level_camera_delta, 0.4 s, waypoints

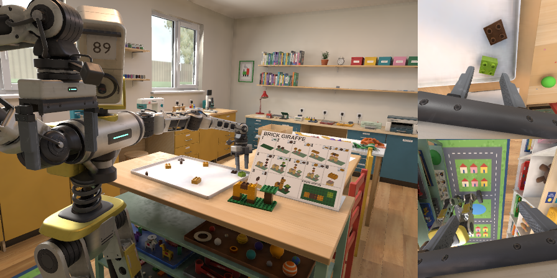R -238 131 459, 0 100 0, -33 0 -94, 110. L 196 459 1438, 8 99 -12, 83 0 55, 48. Base. Camera 514, 1 21 98, 100 -4 0

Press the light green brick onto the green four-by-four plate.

R500500500 L500530501500499500500 B500500500
